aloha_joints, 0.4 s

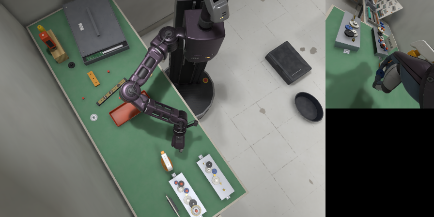R joints 92 42 -110 110 46 -67 89, 531 -128 954, -1 0 -100, 99 -11 -1, 8, tips 14 24 90, 15 53 92, 5 37 57, -8 35 51, -18 34 46. Torso joints 704. Base. Camera 665 -222 2234, -25 1 -97, 6 100 0
[1.611, 0.734, -1.916, 1.926, 0.811, -1.174, 1.551, 0.10, 0.014, 0.024, 0.090, 0.015, 0.053, 0.092, 0.005, 0.037, 0.057, -0.008, 0.035, 0.051, -0.018, 0.034, 0.046, 0.704, 0.000, 0.000, 0.000]

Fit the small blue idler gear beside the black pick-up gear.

[1.597, 0.409, -1.853, 1.536, 0.930, -1.188, 1.512, 0.05, 0.014, 0.027, 0.089, 0.016, 0.049, 0.090, 0.005, 0.037, 0.057, -0.008, 0.035, 0.051, -0.017, 0.034, 0.046, 0.704, 0.000, 0.000, 0.000]
